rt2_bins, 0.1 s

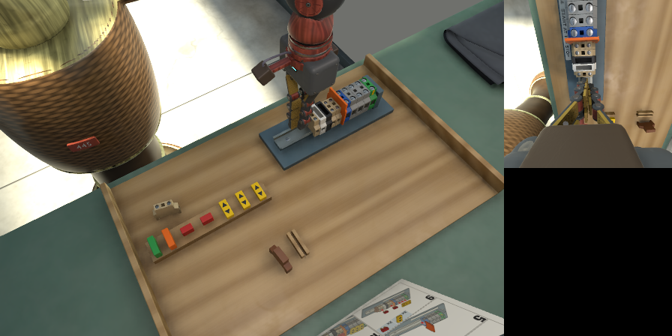R 360 438 88, 0 0 -100, 98 19 0, 0. Camera 738 235 644, -48 12 -87, 33 94 -5

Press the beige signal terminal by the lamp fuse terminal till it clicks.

0 127 130 130 128 128 128 254
